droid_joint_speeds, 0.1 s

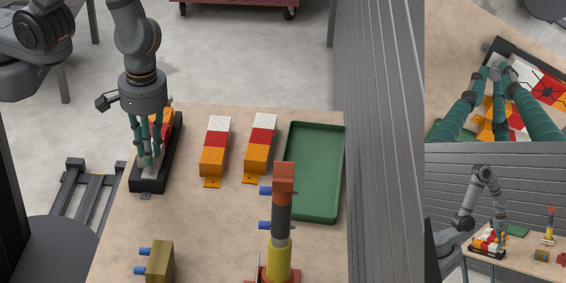R joints 22 4 22 136 -7 26 -104, 442 -169 100, 0 0 -100, -95 31 0, 24. Torso joints 727. Base. Camera 771 -1343 1084, -12 78 -62, 99 14 -2

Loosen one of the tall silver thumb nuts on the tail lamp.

[0.30, -0.50, 0.06, -0.12, -0.09, 0.17, -1.75, 0.89, 0.000, 0.000, 0.000, 0.00]
